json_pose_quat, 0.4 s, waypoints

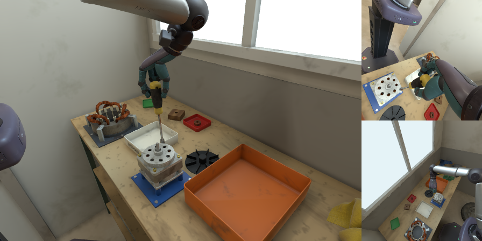R 506 -158 1121, 0 0 -100, -51 86 0, 32, tips 15 22 124, 24 70 125, 6 70 126, -10 40 66, -21 39 59. Base. Camera 221 -652 1360, 51 69 -51, 78 -62 -5
{"arm": {"position": [0.506, -0.158, 1.121], "rotation": [0.000, 0.264, -0.965, 0.000], "gripper": 0.032, "thumb": [0.015, 0.022, 0.124], "index": [0.024, 0.070, 0.125], "middle": [0.006, 0.070, 0.126], "ring": [-0.010, 0.040, 0.066], "little": [-0.021, 0.039, 0.059]}, "base": [0.000, 0.000, 0.000]}

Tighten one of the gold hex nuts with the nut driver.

{"arm": {"gripper": 0.013, "thumb": [0.016, 0.034, 0.123], "index": [0.023, 0.064, 0.124], "middle": [0.006, 0.062, 0.124]}}
